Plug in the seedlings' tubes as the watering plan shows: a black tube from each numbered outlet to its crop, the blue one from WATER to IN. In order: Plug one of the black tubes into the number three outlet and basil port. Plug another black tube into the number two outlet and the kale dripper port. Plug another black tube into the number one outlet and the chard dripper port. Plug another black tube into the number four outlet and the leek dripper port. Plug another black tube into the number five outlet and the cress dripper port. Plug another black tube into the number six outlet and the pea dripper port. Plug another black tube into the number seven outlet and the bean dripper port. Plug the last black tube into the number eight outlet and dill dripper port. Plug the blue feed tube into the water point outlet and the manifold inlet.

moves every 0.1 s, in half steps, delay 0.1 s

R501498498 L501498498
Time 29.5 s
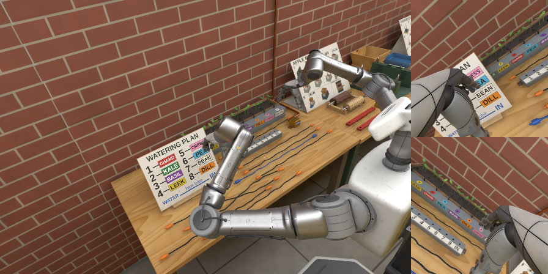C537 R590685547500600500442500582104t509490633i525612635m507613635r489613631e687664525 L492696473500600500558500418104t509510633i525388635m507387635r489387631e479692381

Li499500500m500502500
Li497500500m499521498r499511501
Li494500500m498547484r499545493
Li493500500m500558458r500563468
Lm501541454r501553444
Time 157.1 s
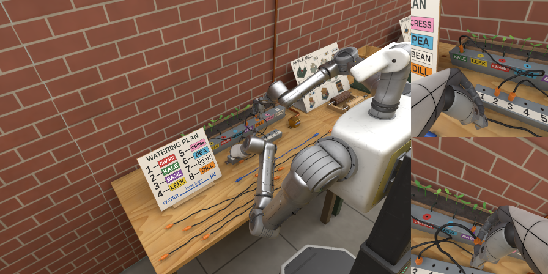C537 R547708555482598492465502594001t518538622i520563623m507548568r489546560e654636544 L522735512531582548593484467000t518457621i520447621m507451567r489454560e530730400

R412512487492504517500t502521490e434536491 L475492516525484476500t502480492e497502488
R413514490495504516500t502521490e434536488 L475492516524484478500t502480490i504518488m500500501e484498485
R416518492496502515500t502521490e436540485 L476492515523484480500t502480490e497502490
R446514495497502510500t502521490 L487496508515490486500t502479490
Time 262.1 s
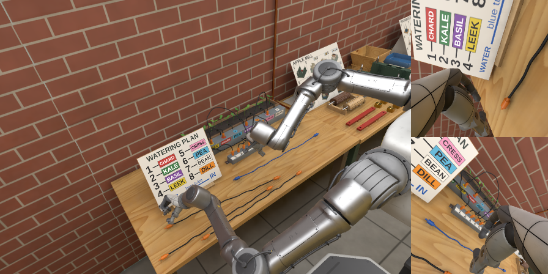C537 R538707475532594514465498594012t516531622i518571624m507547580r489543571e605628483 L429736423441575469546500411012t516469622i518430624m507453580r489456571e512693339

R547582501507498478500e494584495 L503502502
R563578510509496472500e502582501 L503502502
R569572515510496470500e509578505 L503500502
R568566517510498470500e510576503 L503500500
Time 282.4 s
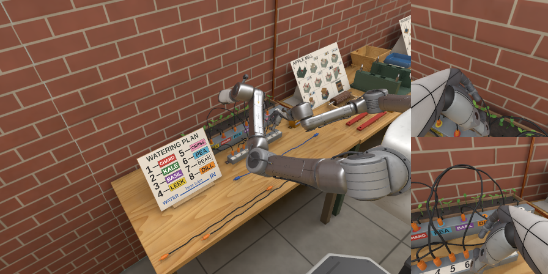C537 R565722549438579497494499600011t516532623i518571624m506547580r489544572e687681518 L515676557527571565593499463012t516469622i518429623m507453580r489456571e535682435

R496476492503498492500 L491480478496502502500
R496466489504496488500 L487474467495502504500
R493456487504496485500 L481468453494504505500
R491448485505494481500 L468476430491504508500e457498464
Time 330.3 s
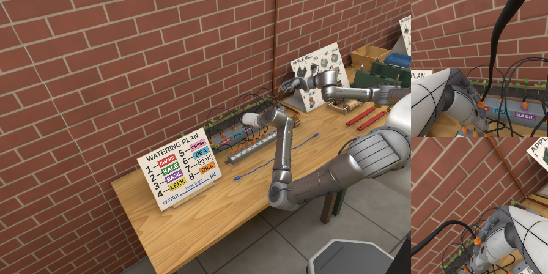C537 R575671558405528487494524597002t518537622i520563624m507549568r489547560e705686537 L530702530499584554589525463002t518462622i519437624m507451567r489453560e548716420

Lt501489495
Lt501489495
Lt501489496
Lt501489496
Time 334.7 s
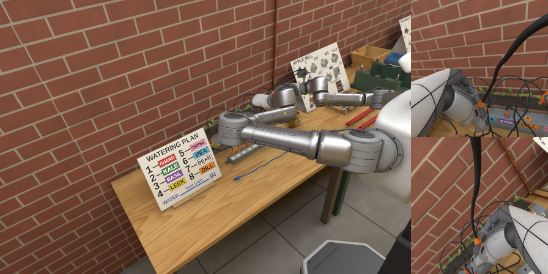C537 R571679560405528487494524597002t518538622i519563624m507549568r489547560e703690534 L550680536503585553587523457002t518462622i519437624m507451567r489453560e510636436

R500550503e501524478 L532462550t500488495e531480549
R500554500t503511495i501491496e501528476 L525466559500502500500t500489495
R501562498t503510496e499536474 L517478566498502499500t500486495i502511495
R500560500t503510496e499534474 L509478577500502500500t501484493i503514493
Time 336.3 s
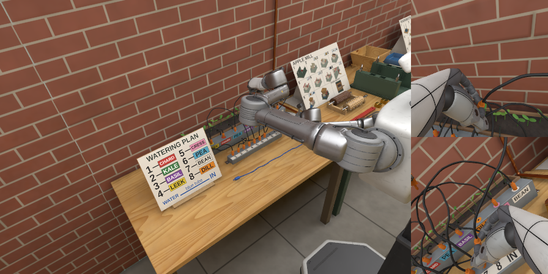C537 R571727562408537488496520598001t518538622i519564625m507549568r489547560e702711516 L552685579508585551586520454002t518462622i519437624m507451567r489453560e530642461

R498524496509500484500 L495580496506500489500t500489495e500562493
R498520499508500483500 L501580506508500486500t501489497i502511495e508564496
R497516498508500483500 L505580514509500484500t501489496i502512494e517566501
R497510498508500483500 L509578517511500483500t501487496i502514493r500500501e523568503
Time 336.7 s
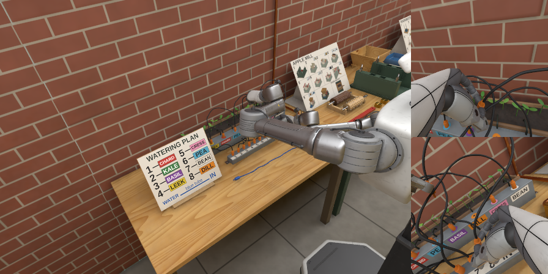C537 R571733562412546490497516599001t518538622i519564625m507549568r489547560e701711517 L552700580514583554588516454002t518462622i519437624m507451567r489453559e530652460

R497506498508500483500 L513572520511500479500t502484494i502516491e528568503
R497504498509500484500 L511564519511500479500t502482493i503518490e529564502
R498502496508500486500 L509556517512498481500t502479491i503520488e532558501
R498502496507500488500 L509546514511498483500t503477490i505522487
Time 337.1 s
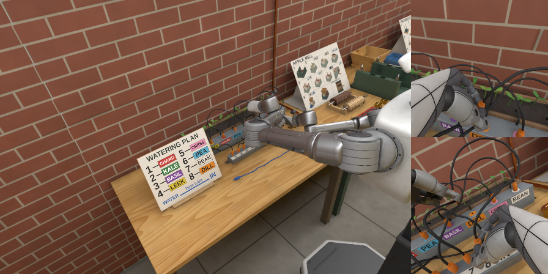C537 R570736562418557494499509600001t518538622i519564625m507549568r489547560e698708520 L555718585526575561589505455002t518462622i519437624m507451567r489453560e536668460

R497500498506500489500 L507536510509500484500t503477489
R497500498504500491500 L504526508508500486500t502477489i504523486
R500500497503500492500t503510496i501490495 L502520504509500489500t503477489
R500500497502500494500 L502512501507500490500t503477489
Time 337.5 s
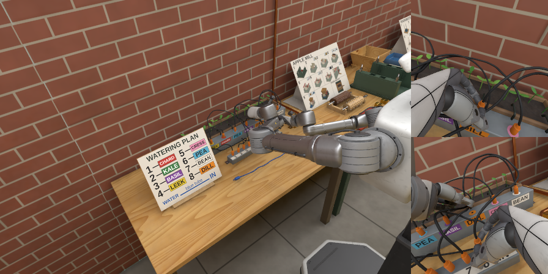C537 R570736562422563496500506600001t518538622i519564625m507549568r489547560e696707522 L556725588533569564590498456002t518462622i519437624m507451567r489453560e540674460

L501508498505500494500t502477489
L498502499t502477489
Lt502477490
L500498497501500498500t502477490
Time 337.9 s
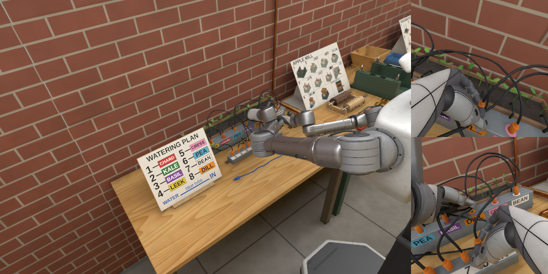C537 R570737562424565497500505600002t518538622i519564624m507549568r489547560e695706522 L557727589536566566589496456001t518462622i519437624m507451567r489453560e541677459

Lt502477489
Lt503477489
Lt503477489
Lt502477489
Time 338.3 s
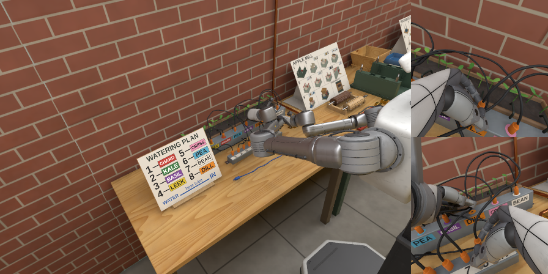C537 R570737562424565497500505600002t518538622i519564624m507549568r489547560e695706522 L557727589536565566590496456001t518462622i519437624m507451567r489453560e541677459

Lt502477489
Lt502477490
R500500497502498497500 L498500499t502477490
R498500499503498492500e492486514 L498502499498500499500t502477489
R500502500505496486500 L497504498496498499500t503477489
R500502500506494482500 L497506498496498499500t502479491i503521488
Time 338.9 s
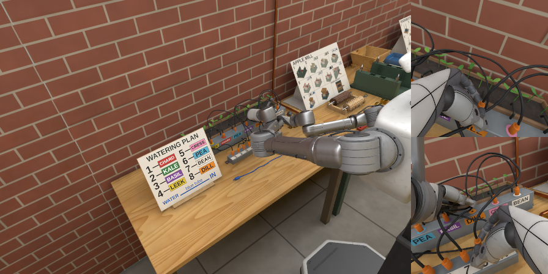C537 R570737562426568497499503600002t518538622i519564624m507549568r489547560e694704524 L557727589536566566590495456001t518462622i519437624m507451567r489453560e541677460

R498504499507496485500 L497508498496498499500t503477490i504522487
R498506499504496491500i502489495 L497508498t503477489i504523486
R500506497502498494500t502509497i502490495 L498508499t502477489
R501506498 L500508497t503477489
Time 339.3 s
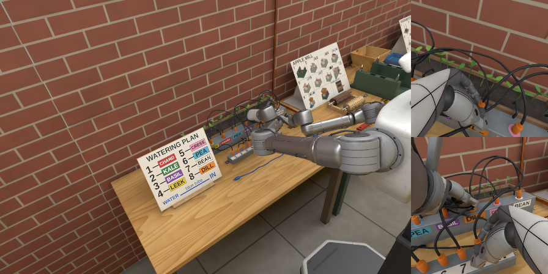C537 R570739562433574497495500600002t518538622i519564624m507549568r489547560e693702526 L556729589535568564590494458002t518462622i519437624m507451567r489453560e542677461

R500506497 L498508496t503477489
R498504499 L497506498t503477489
Lt503477490
L500504497t503477490
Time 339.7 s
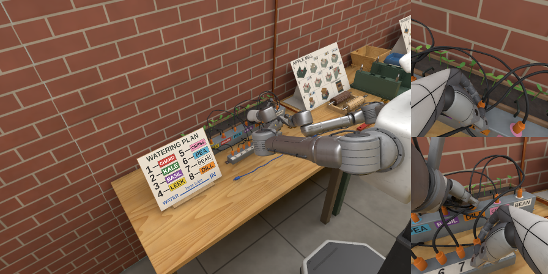C537 R570740562434575497496500600001t518538622i519563624m507549568r489547560e693702526 L556730589534569564590494458002t518462622i519437624m507451567r489453560e543677461

Lt503477490
Rt502510496 Lt503477489
Lt503477489
Lt503477489
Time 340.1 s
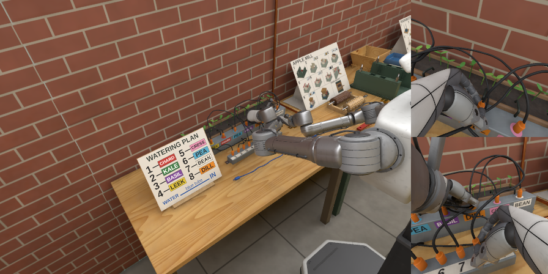C537 R570740562434575497496500600001t518538622i519562623m507549568r489547560e692702526 L556730589534569564590494458002t518462622i519437624m507451567r489453560e543677461

R500496497 Lt503477490
R500492497 Lt503477490
R500490500499502502500 Lt503477490
R500490500496504505500 Lt503477490
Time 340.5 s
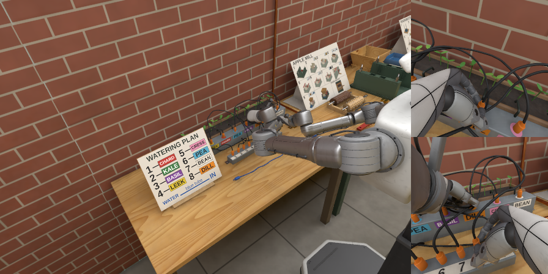C537 R570739562434575497496500600001t518539622i519562623m507549568r489547560e693702526 L556730589534569564590494458002t518462622i519437624m507451567r489453560e543677461

R503494500494506505500 Lt503477490
R504500498494508505500 Lt503477490
R501504498495506504500 Lt503477489
R501506498498502503500 Lt503477489
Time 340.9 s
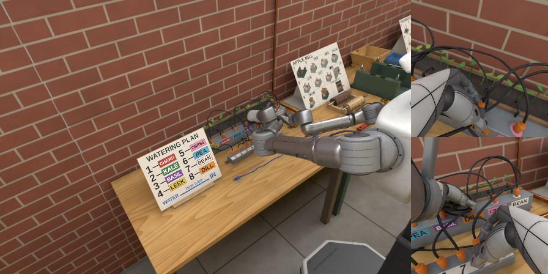C537 R571739562431572497501504600001t518539622i519562623m507549568r489547560e693704525 L556730589534569564590494458002t518462622i519437624m507451567r489453560e543677461

R501508498e497500500 Lt503477490
R500508497 Lt503477490
R498504499 Lt503477490
Rt500508497i501492496 Lt503477490
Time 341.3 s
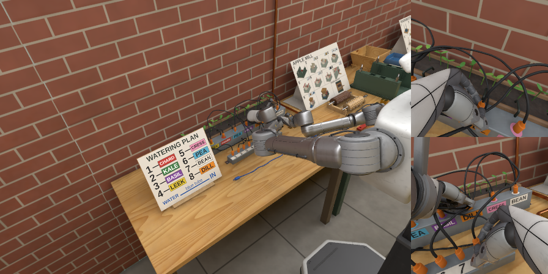C537 R571740562430571497501505600000t518541621i519560622m507549568r489547560e693704524 L556730589534569564590494458002t518462622i519437624m507451567r489453560e543677461

R501500498t500507498i501492496 Lt503477490
Rt499496503i499503503m500498513r500496511 Lt503477490
Rt500499503i500500503 Lt503477489
Rt500500502i500499502 Lt503477489
